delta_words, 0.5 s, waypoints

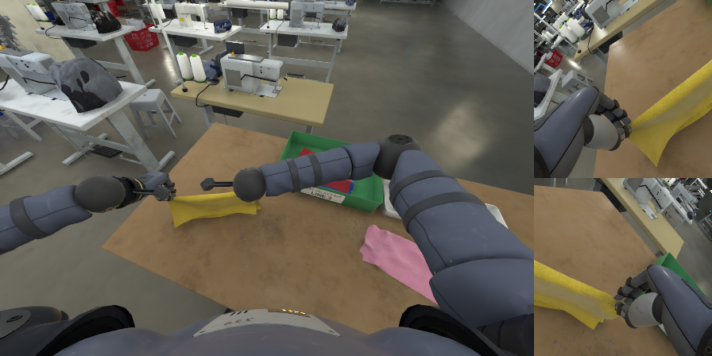R -52 501 332, 0 100 3, 0 -3 100, 0, tips 16 45 122, 22 57 126, 4 56 124, -13 51 122, -28 53 109. L -309 486 302, 0 100 3, 0 3 -100, 0, tips 16 -44 122, 20 -56 125, 4 -53 124, -13 -51 122, -27 -52 109. Base. Head 0 52. Camera 620, 0 79 61, 100 0 0

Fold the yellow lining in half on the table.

R right 1 down 19 away 22 tipaway 0t502512495i498488495m501497499r500500500l500500500 L down 22 away 26t501486494i500511496m500504498r500500500l500500500
